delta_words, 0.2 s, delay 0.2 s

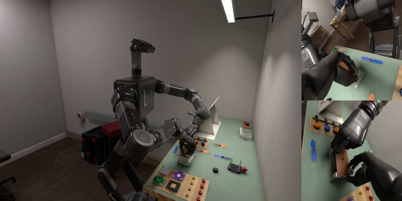R 208 536 836, 0 100 -1, 93 1 36, 26, tips 14 27 125, 24 67 125, 6 68 126, -10 43 56, -22 42 51. L 234 535 945, 0 100 1, 90 -1 44, 27, tips 15 -24 125, 24 -65 126, 6 -67 126, -10 -43 56, -22 -41 51. Base. Camera 1463, 0 25 97, 100 0 0

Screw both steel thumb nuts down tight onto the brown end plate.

R right 1 up 1 near 1 ccw 39 open 1t501499500i499500500m500500500r500498509l501497508 L right 0 ccw 40 open 1t500499500i500497500m500500500r500502506l500502505 B500500500
